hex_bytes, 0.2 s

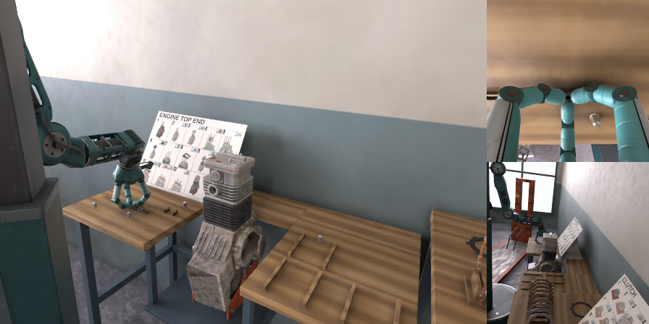R -350 478 920, 0 100 0, 49 0 -87, 10, tips 0 -13 137, 12 7 137, -11 6 138. Base. Camera 485, 1 32 95, 100 -4 0

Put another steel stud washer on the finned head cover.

800800800800800800F3B8007D17F781480A7F87E28157F9800800800
